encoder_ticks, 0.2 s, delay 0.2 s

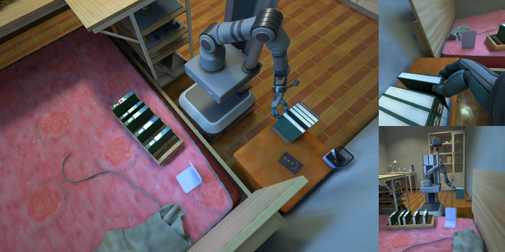R joints -101 48 22 116 79 -65 53, -27 440 256, -5 82 -57, 97 -10 -22, 17, tips 14 25 104, 19 53 105, 4 55 106. Torso joints 248. Base. Camera 555 509 1135, -20 -35 -92, -77 64 -8
900,2596,2303,3368,2950,1311,2646,17,14,25,104,19,53,105,4,55,106,248,0,0,2048

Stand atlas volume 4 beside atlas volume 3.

908,2584,2298,3395,2914,1330,2660,4,14,24,104,19,53,105,4,55,106,248,0,0,2048
